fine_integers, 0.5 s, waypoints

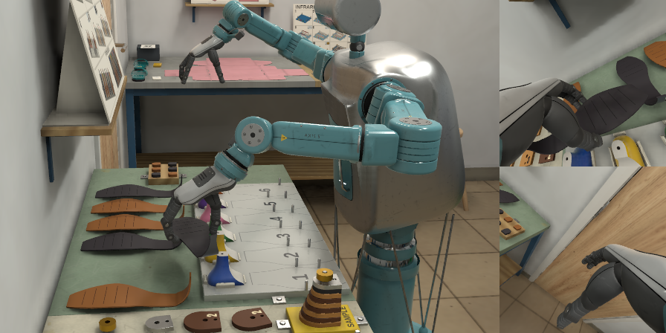R 503 -378 210, 0 0 -100, 100 0 0, 96, tips 15 -12 123, 24 105 124, 6 106 125. L 566 478 90, 5 -13 -99, -96 -29 -1, 63, tips 15 -6 124, 24 -86 125, 7 -82 125. Base. Camera 600 1602 602, -12 -94 -32, -99 12 2
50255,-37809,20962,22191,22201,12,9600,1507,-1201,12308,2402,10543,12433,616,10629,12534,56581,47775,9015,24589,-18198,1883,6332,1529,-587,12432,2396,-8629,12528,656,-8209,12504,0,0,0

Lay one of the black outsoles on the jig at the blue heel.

50184,-37771,20929,22219,22215,-7,9600,1507,-1199,12308,2389,10541,12434,613,10629,12534,48117,52812,10015,16499,-25244,1322,4832,1524,-1209,12436,2388,-8432,12532,649,-7787,12438,36,62,-10
